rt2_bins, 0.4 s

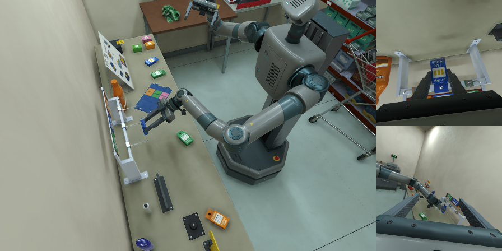R 412 -311 474, 56 82 -7, 81 -54 22, 128. L 825 4 154, 85 0 -53, 0 100 0, 49. Base. Camera 839 711 1093, -19 -55 -81, -94 34 0

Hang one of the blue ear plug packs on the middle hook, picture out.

0 128 128 128 128 128 128 0 151 128 125 128 127 128 164 128 128 128
